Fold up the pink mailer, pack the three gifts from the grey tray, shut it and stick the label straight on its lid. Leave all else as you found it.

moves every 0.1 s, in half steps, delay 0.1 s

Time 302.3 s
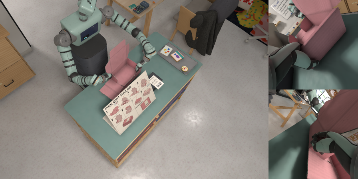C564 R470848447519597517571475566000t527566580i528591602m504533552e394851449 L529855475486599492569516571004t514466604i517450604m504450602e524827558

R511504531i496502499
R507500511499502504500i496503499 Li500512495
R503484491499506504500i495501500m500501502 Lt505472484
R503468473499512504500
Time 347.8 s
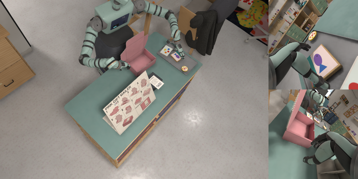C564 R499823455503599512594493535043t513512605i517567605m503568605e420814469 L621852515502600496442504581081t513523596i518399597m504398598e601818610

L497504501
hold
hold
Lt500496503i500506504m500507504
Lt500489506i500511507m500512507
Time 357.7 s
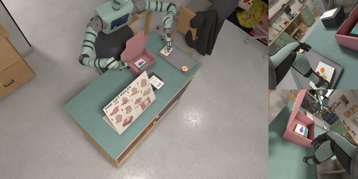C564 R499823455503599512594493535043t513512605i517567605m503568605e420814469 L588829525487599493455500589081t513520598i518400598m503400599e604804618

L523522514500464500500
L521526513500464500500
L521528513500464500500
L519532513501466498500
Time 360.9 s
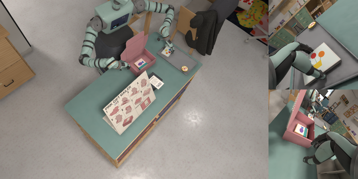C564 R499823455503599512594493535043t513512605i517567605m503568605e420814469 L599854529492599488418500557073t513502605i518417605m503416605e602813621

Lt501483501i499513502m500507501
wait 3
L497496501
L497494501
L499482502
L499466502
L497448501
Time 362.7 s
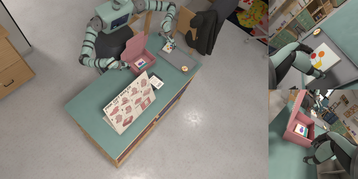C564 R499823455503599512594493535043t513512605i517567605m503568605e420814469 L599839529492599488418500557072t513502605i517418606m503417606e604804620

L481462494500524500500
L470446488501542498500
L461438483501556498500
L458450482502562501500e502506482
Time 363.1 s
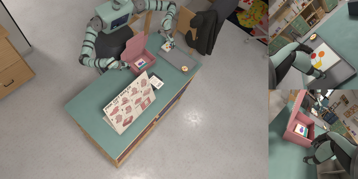C564 R499823455503599512594493535043t513512605i517567605m503568605e420814469 L595832527490599490430500571072t513502605i517418606m503417606e604802620

L456468481502566501500e500520475
L456484481500566500500
L456492481499566502500
L453496482499566502500
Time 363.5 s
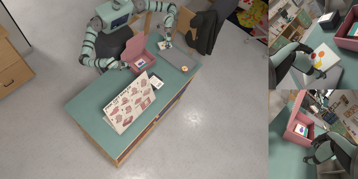C564 R499823455503599512594493535043t513512605i517567605m503568605e420814469 L586824523487599496472500596072t513502605i517418606m503417606e604804615

L454494480500566500500
L454494480501566498500e492526441
L452496480500566500500e489524433
L439496467500564500500e482518416
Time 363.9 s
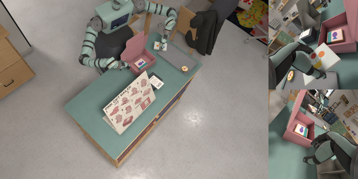C564 R499823455503599512594493535043t513512605i517567605m503568605e420814469 L576824518487599503522500598072t513502605i517418606m503417606e603809605

L425494452500560500500
L413494437500546500500
L406496427500532500500
L404496422498522499500
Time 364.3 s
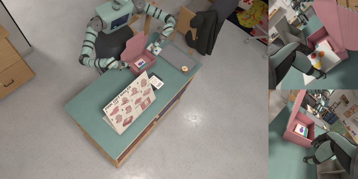C564 R499823455502599512594493535043t513512605i517567605m503568605e420814469 L560824508489599509561500579072t513502605i517418606m503417606e598811585

L407502425498518499500
L425526441498514499500
L443552462498508499500e451540456
L469570485t500484501m500506500
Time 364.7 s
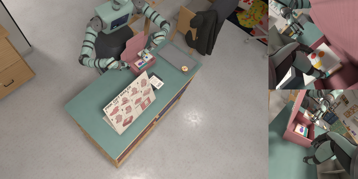C564 R499823455503599512594493535043t513512605i517567605m503568605e420814469 L541826492491599511573499568072t513502605i517418606m503417606e586810565

L489578503497500501500
L497572508
L497558508
L496542505
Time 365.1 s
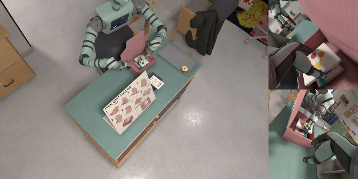C564 R499823455503599512594493535043t513512605i517567605m503568605e420814469 L536843490490599510574500567072t513502605i517418606m503417606e581822565

L498528506
L501512504
hold
hold
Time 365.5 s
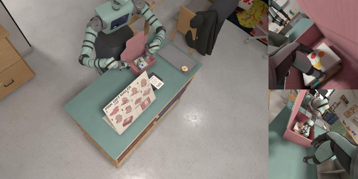C564 R499823455503599512594493535043t513512605i517567605m503568605e420814469 L536850490490599510574500567072t513502605i517418606m503417606e580827566

hold
Lt500492501i500506501m500503500
Lt500499500i500501500m500501500
Lt500501500i500499500m500499500
Lt500501500i500499500m500498500
Lt500501500i500498500m500498500
Lt500502500i500498500m500497500
Lt500508497i500493497m500493498
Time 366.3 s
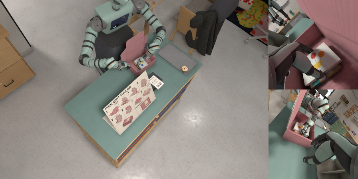C564 R499823455503599512594493535043t513512605i517567605m503568605e420814469 L536850490490599510574500567078t513505604i518415605m503415605e580827566

Lt500507498m500494499
Lt500505498i500497498m500496499
hold
L499486502
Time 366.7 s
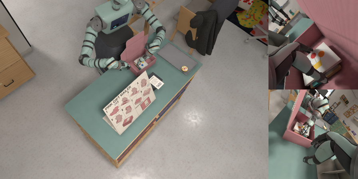C564 R499823455503599512594493535043t513512605i517567605m503568605e420814469 L536850490491599510574500567081t513512602i517411604m503408604e580827566

L501468503
L504444501
L507420498
L518412508500498500500
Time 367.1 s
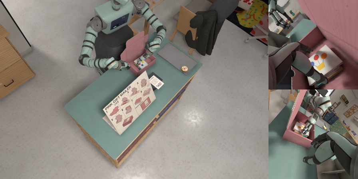C564 R499823455503599512594493535043t513512605i517567605m503568605e420814469 L536843490491599510574500567081t513513602i517412605m503408604e582822565

L541418528500492500500
L562438548500488500500
L574462563502486501500e546490559
L581480567502484501500
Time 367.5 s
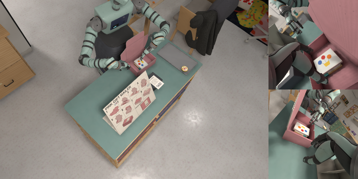C564 R499823455503599512593493535043t513512605i517567605m503568605e420814469 L545827495490599509571500571081t513513602i517412605m503408604e589812569

L586490565500480500500
L585494556500476500500
L582496540502472501500
L575498521502468501500
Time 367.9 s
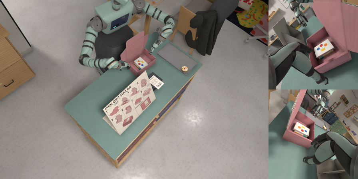C564 R499823455503599512594493535043t513512605i517567605m503568605e420814469 L563824508489599508559501581081t513513602i517412605m503408604e598811587

L567500501500466500500
L559502488501464498500
L554502482501464498500
L551502479500464500500
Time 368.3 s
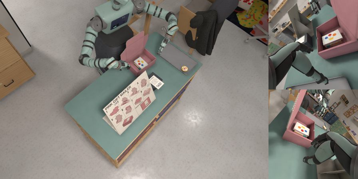C564 R499823455503599512594493535043t513512605i517567605m503568605e420814469 L578825509487599505536500593081t513513602i517412605m503408604e601810594

L550502477498462499500
L551502475499462497500
L550500477499464497500e495504484
L548500476498464499500
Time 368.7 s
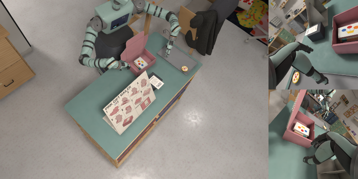C564 R499823455503599512594493535043t513512605i517567605m503568605e420814469 L590826504486599502509500600081t513513602i517412604m503408604e601809594

L549502474500462500500
L549502474501462498500
L549502474499462497500
L549502474498462499500
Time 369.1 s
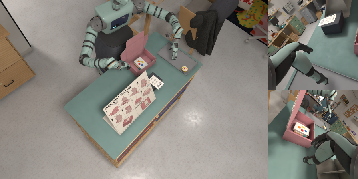C564 R499823455503599512594493535043t513512605i517567605m503568605e420814469 L601827498486599498481499598081t513513602i517411604m503408604e600808591

L548504476498464499500
L548506476499464497500
L549510474499462497500
L549514474498462499500
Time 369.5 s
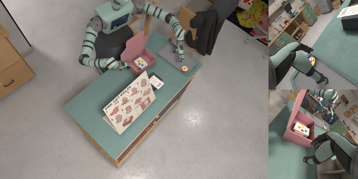C564 R499823455503599512594493535043t513512605i517567605m503568605e420814469 L613829492487599494454499589081t513513602i517411604m503408604e599807586

L548520476499464497500
L546524475499464497500
L547528473501462498500
L544530475501464498500
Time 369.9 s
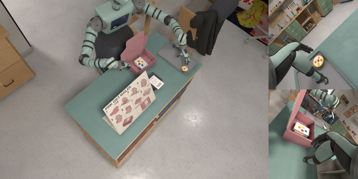C564 R499823455503599512594493535043t513512605i517567605m503568605e420814469 L624833486489599491431500572081t513513602i517411604m503408604e595806578

L537530479498470499500
L525522487498480499500
L510508495499490497500
hold
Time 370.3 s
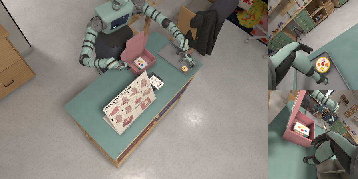C564 R499823455503599512594493535043t513512605i517567605m503568605e420814469 L633840481491599489417499555081t513513602i518411604m503408604e590805569

hold
hold
hold
L496498505
hold
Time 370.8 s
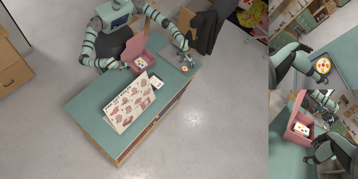C564 R499823455503599512594493535043t513512605i517567605m503568605e420814469 L633840481493599488416500554081t513513602i518410604m503408604e590805568

hold
hold
L496508505t500495502i500505501m500506501
L496518507t500490502m500511501
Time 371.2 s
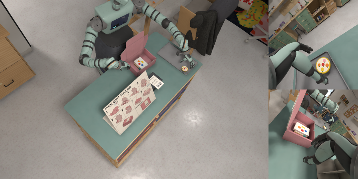C564 R499823455503599512594493535043t513512605i517567605m503568605e420814469 L633840481493599488416500554081t513513602i518410604m503408604e590806569

L496522505t500490502i500505501m500510501
L498524506
L498524506
L499522504
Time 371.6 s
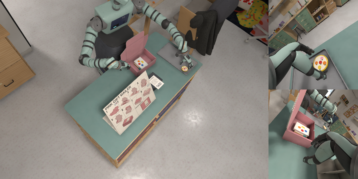C564 R499823455503599512594493535043t513512605i517567605m503568605e420814469 L633846481492599488416500554071t513503604i517420607m503419605e590809570

L499522504
L497520503
L497518503t500498500i500493498
L499516504t500492501i500497499m500502500
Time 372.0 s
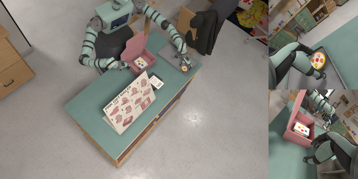C564 R499823455503599512594493535043t513512605i517567605m503568605e420814469 L633851481492599488416500554069t513502604i517420607m503419605e589811570

L499508504t500488501i500501500m500504500
Lt500503500i501499499m501500500
Li500502499m500498500
Li501497497m500498500
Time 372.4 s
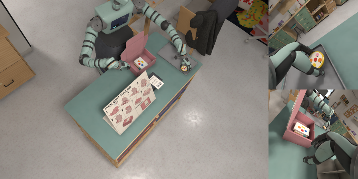C564 R499823455503599512594493535043t513512605i517567605m503568605e420814469 L633854481493599488416500554060t513494605i517422607m503421605e589812570

Li500497498
Lt500499500i500492498m500503500
Lt500492500i500499499m500508500
Lt500489500i500508500m500512500
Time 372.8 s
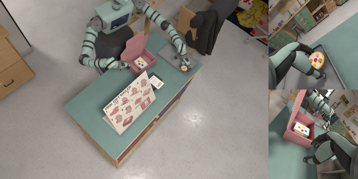C564 R499823455503599512594493535043t513512605i517567605m503568605e420814469 L633854481493599488416500554070t513501605i518418606m503420605e589812570

Lt500490500i500511500m500512500
Lt500490500i500510500m500505500
Lt500503500i500510500m500499500
Lt500499500i500499500m500502500
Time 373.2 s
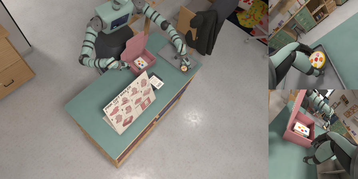C564 R499823455503599512594493535043t513512605i517567605m503568605e420814469 L633854481493599488416500554050t513492605i518427606m503431606e589812570

Lt501491499i500502500m500504499
Lt501482498i500505499m500506498
Lt501483498i500508499m500506498
Lt500483498i500511499m500509499
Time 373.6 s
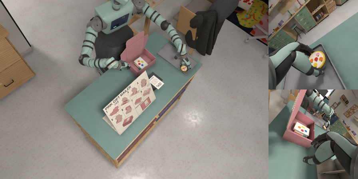C564 R499823455503599512594493535043t513512605i517567605m503568605e420814469 L633854481493599488416500554049t513491605i518428606m503431605e589812570

hold
hold
hold
hold
